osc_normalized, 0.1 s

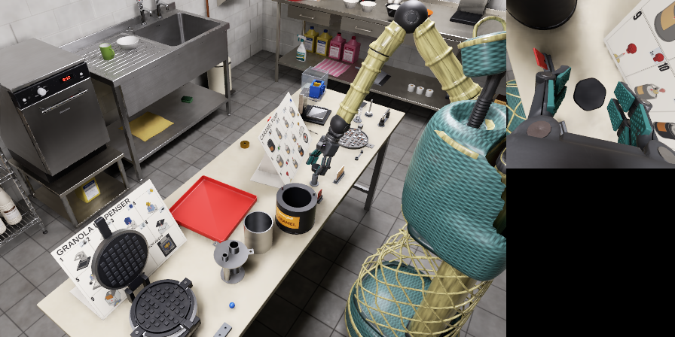R 544 183 923, 12 41 -91, 95 -30 -1, 70. Base. Camera -279 1267 2077, 57 -49 -66, -66 -75 -1

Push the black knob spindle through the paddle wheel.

[0.000, 0.000, -0.009, 0.000, 0.000, 0.000, -0.25, 0.000, 0.000, 0.000]
